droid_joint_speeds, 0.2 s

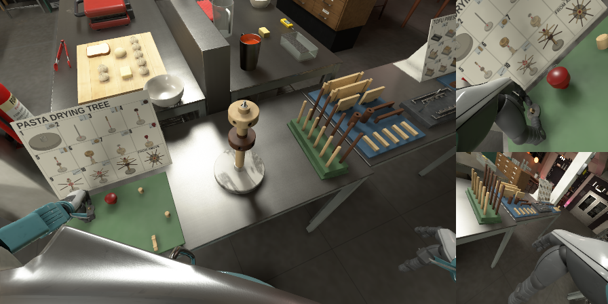R joints 19 80 -68 123 3 -52 114, 329 -378 194, 9 15 -98, 87 -50 0, 96, tips 15 -12 123, 21 106 124, 4 106 125. L joints -20 46 -12 66 1 -17 73, 244 569 7, 0 1 -100, -81 -59 0, 16, tips 17 -23 106, 18 -65 107, 6 -44 68. Torso joints 520. Base. Camera 89 19 768, 56 16 -81, 27 -96 0

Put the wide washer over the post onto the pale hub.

[0.00, 0.01, 0.00, 0.00, -0.01, 0.01, 0.01, 0.00, 0.000, 0.000, 0.000, 0.000, 0.000, 0.000, 0.000, 0.000, 0.000, -0.09, 0.05, 0.05, 0.14, 0.02, -0.07, 0.02, 0.86, 0.000, 0.000, 0.000, 0.000, 0.000, 0.000, 0.000, 0.000, -0.007, 0.000, 0.000, 0.000, 0.00]
